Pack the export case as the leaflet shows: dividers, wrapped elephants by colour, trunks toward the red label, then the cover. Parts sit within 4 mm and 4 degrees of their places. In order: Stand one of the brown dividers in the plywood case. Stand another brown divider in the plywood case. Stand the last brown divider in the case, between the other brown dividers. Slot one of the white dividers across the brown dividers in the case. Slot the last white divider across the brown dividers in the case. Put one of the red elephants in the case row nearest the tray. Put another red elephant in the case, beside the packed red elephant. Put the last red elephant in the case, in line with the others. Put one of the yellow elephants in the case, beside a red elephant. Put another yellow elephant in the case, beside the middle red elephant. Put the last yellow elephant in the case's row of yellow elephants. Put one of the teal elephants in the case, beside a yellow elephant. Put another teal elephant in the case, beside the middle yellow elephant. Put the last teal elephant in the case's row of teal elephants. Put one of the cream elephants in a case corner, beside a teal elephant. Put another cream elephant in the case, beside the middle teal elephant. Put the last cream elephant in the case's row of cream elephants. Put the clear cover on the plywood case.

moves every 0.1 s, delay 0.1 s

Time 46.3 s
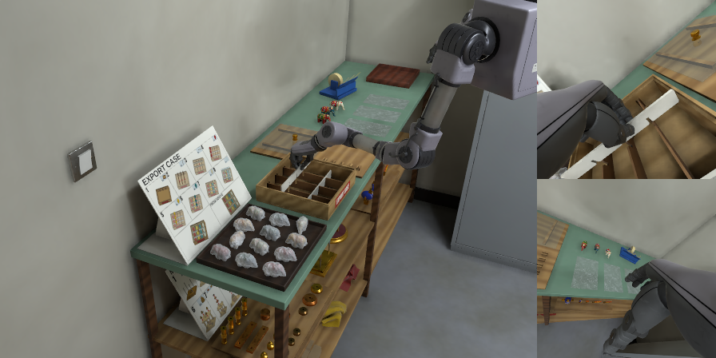C531 R676681788500600500445500584096t515488623i526605624m505606625r484606622l460602603e741570755 L529749694487599507584514447000t515460623i521447625m505448625r488457555l472460551e612693620

L500510500
hold
L500500500
hold
L500501500
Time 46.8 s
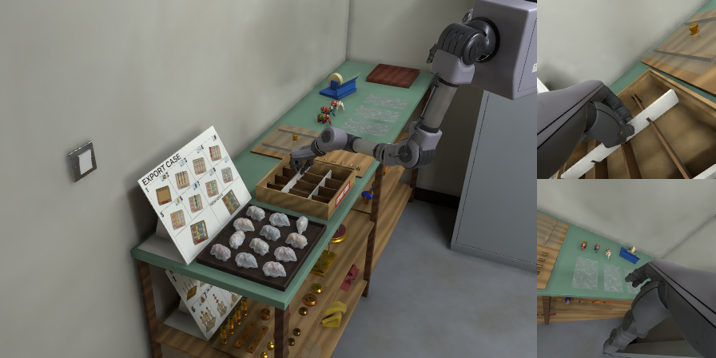C531 R676681788500600500445500584096t515488623i526605624m505606625r484606622l460602603e741570755 L529752694487599507584514448000t515460623i521447625m505448625r488457555l472460551e612693621

L500504500
L500507500499501500500
L500509500t507463478
L500509500500500500500
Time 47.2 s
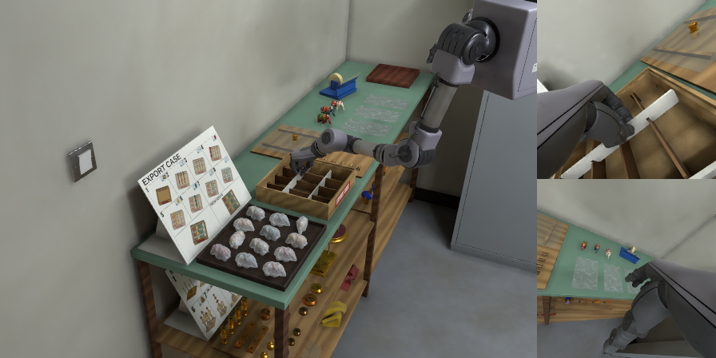C531 R676681788500600500445500584096t515488623i526605624m505606625r484606622l460602603e741570755 L529754694487599506583514447000t515460623i521447625m505448625r488457555l472460551e612693622

L500509500
L500509500
L500505500
L500502500
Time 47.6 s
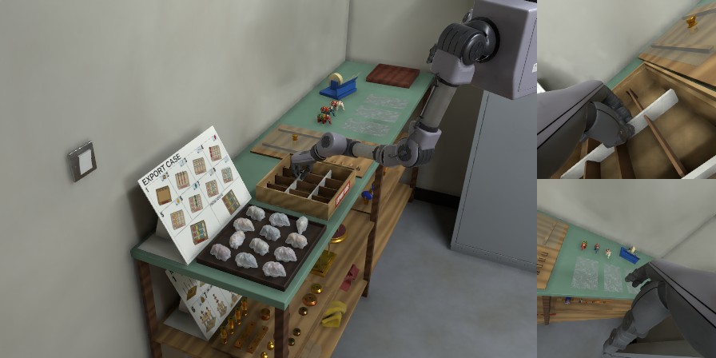C531 R676681788500600500445500584096t515488623i526605624m505606625r484606622l460602603e741570755 L529758694487599507584514447000t515460623i521447625m505448625r488457555l472460551e611693623

hold
hold
Lt504471486i499517492m500516491
L500500500t501489496i500506497m500506497
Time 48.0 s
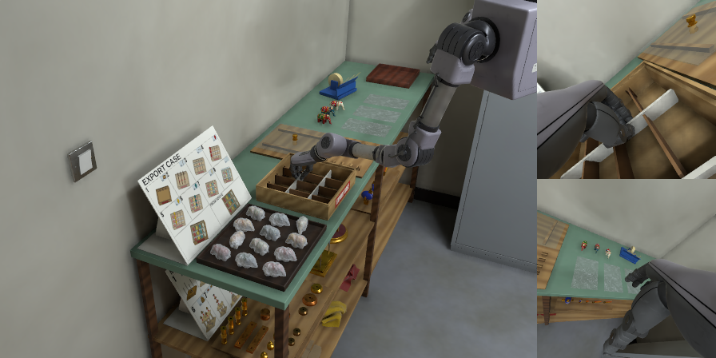C531 R676681788500600500445500584096t515488623i526605624m505606625r484606622l460602603e741570755 L529758694487599507584514447000t515460623i521447625m505448625r488457555l472460551e611693623

Lt500501500i500499500m500499500
hold
L500500500
Lt500500499i500499500m500500499
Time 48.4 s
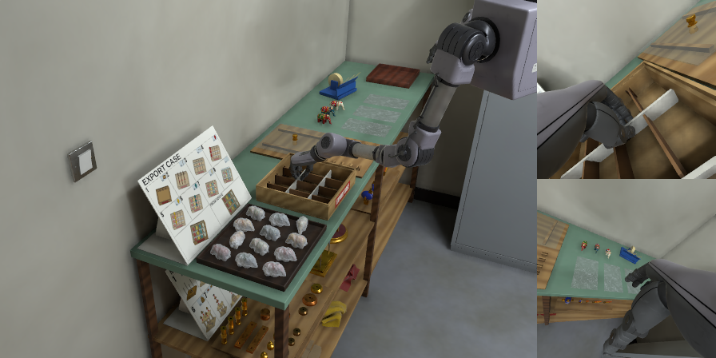C531 R676681788500600500445500584096t515488623i526605624m505606625r484606622l460602603e741570755 L529758694487599507584514447002t515462623i521445625m505447625r488457555l472460551e611693623

L500499500t500502500i500497500m500497500
L500497500t500505500i501494500m500492500r500501503l500501502
L500492500t500506501r500503506l501502505
L500485500t500503501m500496500r500502507l501502506
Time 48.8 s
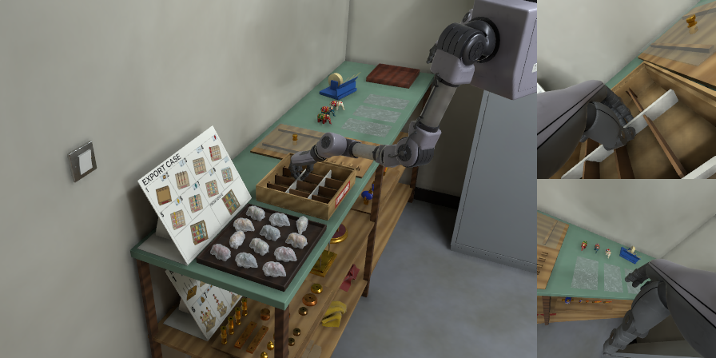C531 R676681788500600500445500584096t515488623i526605624m505606625r484606622l460602603e741570755 L529757694487599507584514447009t515466623i522441625m505441625r488458557l472461552e612693622

L500475500r500502506l500501505
L500467500r500501505l500500503
L500470500l500500502
L500479500
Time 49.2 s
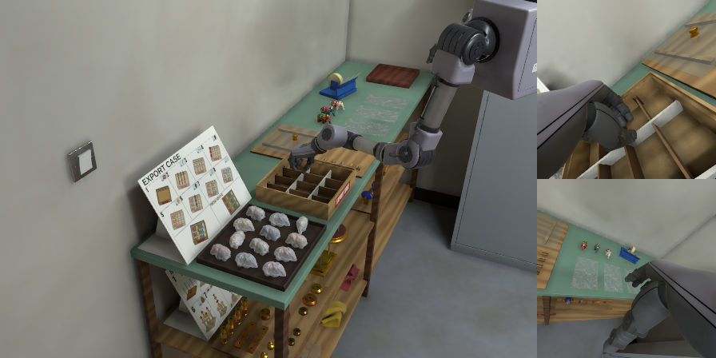C531 R676681788500600500445500584096t515488623i526605624m505606625r484606622l460602603e741570755 L529746694487599507584515447014t515468624i522439625m505439625r489460565l473462558e612693619

L500489500
hold
hold
hold
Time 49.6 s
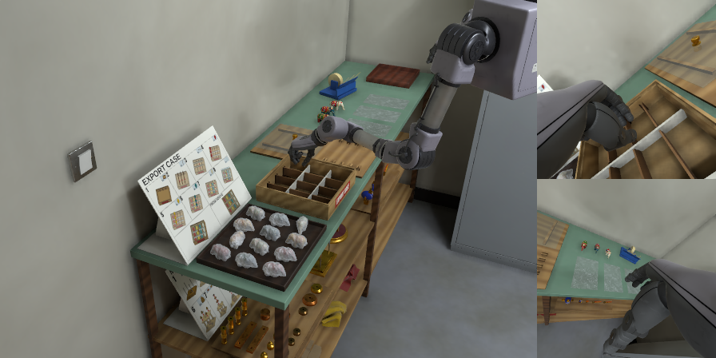C531 R676681788500600500445500584096t515488623i526605624m505606625r484606622l460602603e741570755 L529742694487599507584514447014t515467624i522439625m505439625r489460566l473462559e611693618

hold
hold
L501500501
hold
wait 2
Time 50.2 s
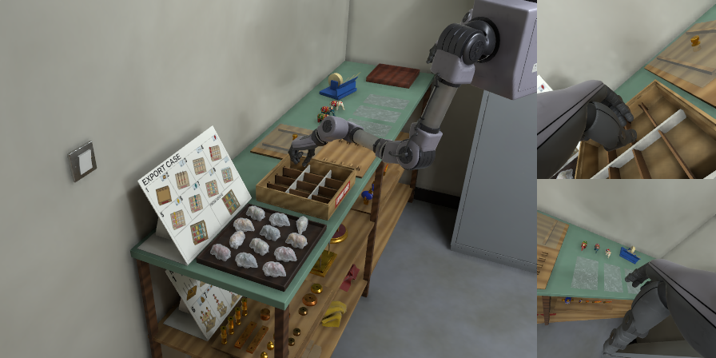C531 R676681788500600500445500584096t515488623i526605624m505606625r484606622l460602603e741570755 L529742694487599507584514447014t515467624i522439625m505439625r489460566l473462559e611693619

hold
Lt500504501i501494502m500503498
Lt500518503i502479504m500514486
Lt500533501i503466501m500518468
Lt500538498i503465497m500511459
Lt500528496i502477496m500502467
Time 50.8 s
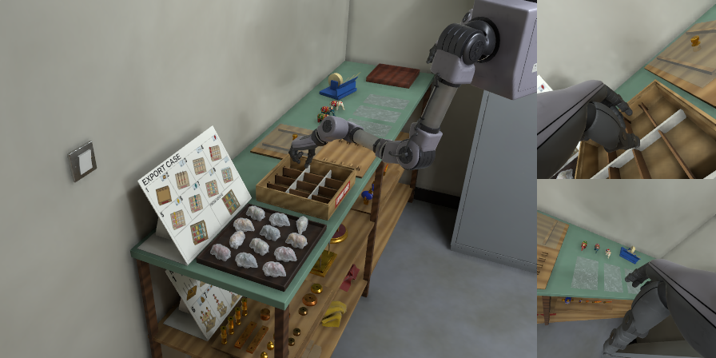C531 R676681788500600500445500584096t515488623i526605624m505606625r484606622l460602603e741570755 L529742694487599507584514447042t515491627i524412628m505456601r489460566l473462559e611693619

Lm500499482
hold
hold
hold
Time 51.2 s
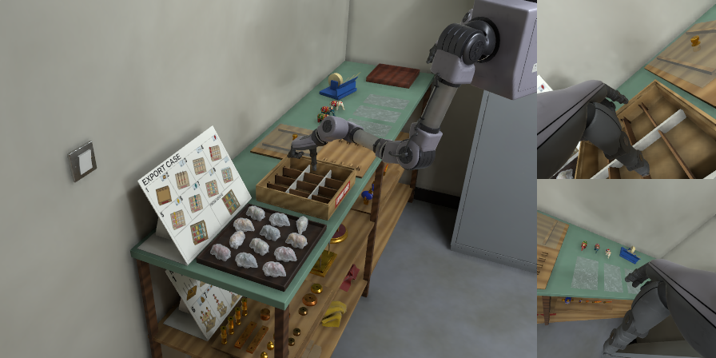C531 R676681788500600500445500584096t515488623i526605624m505606625r484606622l460602603e741570755 L529742694487599507584514447071t515512623i526397625m505456575r489460566l473462559e611693619

L494500492500497500500
L488501483500491500500
L483501474500480499500
L479501469500469499500t500494501i500502500
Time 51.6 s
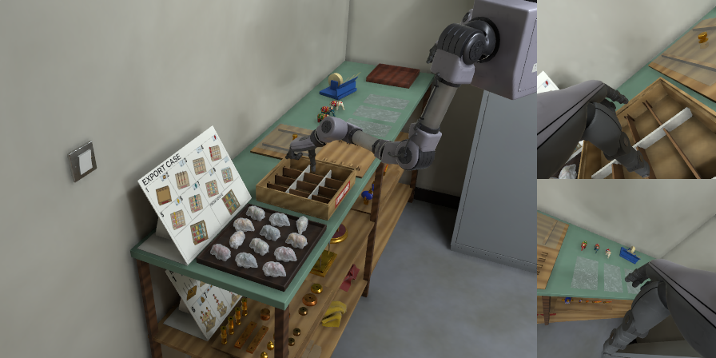C531 R676681788500600500445500584096t515488623i526605624m505606625r484606622l460602603e741570755 L526742689487599505588514455071t515512623i526397625m505456575r489460566l473462559e609692616

L477501467500463500500t500490502i499505501
L476500466500461500500t500488501i499508500
L476500466500461500500t500489500i499507499
L476500466499461500500t500489500
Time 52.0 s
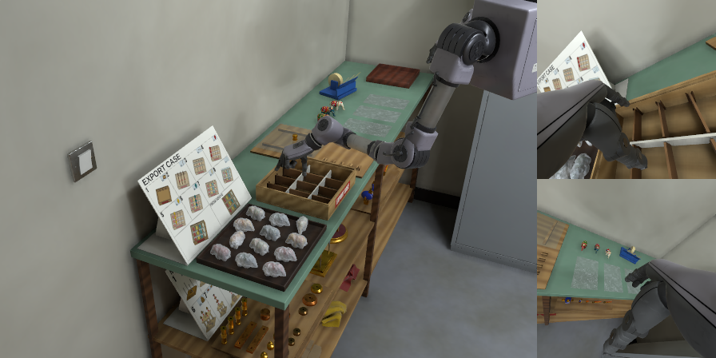C531 R676681788500600500445500584096t515488623i526605624m505606625r484606622l460602603e741570755 L517742675487599500599513506055t515501625i525406627m505456575r489460566l473462559e604691619

L476501466499461499500t500490500i499505499
L475501466500461499500t500489500i499507500
L475500465500462500500t500489500i499510500
L477500466499465500500t500491500i499511500
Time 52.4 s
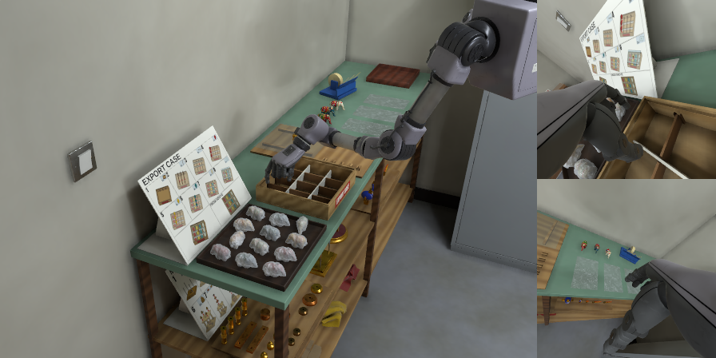C531 R676681788500600500445500584096t515488623i526605624m505606625r484606622l460602603e741570755 L506743660490599494580512558038t515488625i524414626m505456575r489460566l473462559e593686627

L482500473499477500500t500499500i499511500
L487500481500489500500t500500499i500505500
L493501488t500500499i500504500
Lt500498500
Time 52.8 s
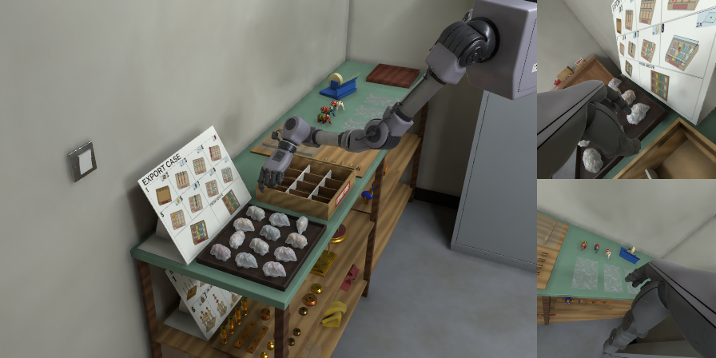C531 R676681788500600500445500584096t515488623i526605624m505606625r484606622l460602603e741570755 L499743649492599491560512579028t515483624i523425626m505456575r489460566l473462559e586682630

Lt500498500i499505499m500500499
Lt501490499i499511498m500500497r500499498l500500499
Lt500500501i500499500m500500499r500499500l500500501 B501500501
Lt500501501m500500501r500500501 B505505509
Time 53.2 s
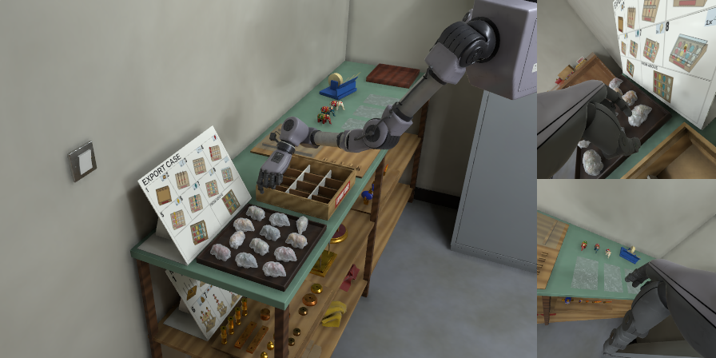C531 R676681788500600500445500584096t515488623i526605624m505606625r484606622l460602603e741570756 L499743649492599491560512579018t516478624i522433624m505456573r489460565l473462559e586682630

Ll500500501 B514515524
Lt500501500 B524528541
B532537555
B537543564
